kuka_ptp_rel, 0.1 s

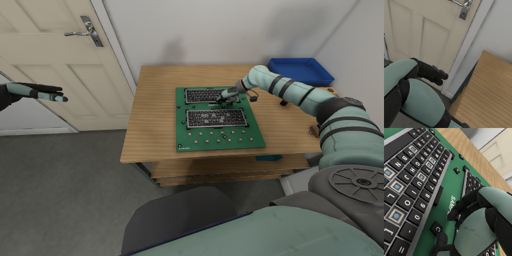R joints 51 65 -52 75 129 -65 -44, 539 -319 842, 0 0 -100, 40 92 0, 12, tips 14 22 90, 15 57 91, 5 37 62. L joints 34 94 -15 131 92 -60 134, 465 240 1102, 27 -78 -57, -79 -52 33, 81, tips 13 10 103, 18 -89 104, 3 -89 105. Torso joints 247. Camera 127 -20 1359, 51 -16 -84, -26 -97 3

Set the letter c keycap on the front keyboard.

R: PTP_REL {A1 -0.43, A2 0.07, A3 -0.01, A4 0.40, A5 -0.37, A6 0.61, A7 0.10}
R: GRIP(12.7)
L: PTP_REL {A1 -0.04, A2 0.05, A3 0.04, A4 0.04, A5 0.00, A6 0.03, A7 0.03}
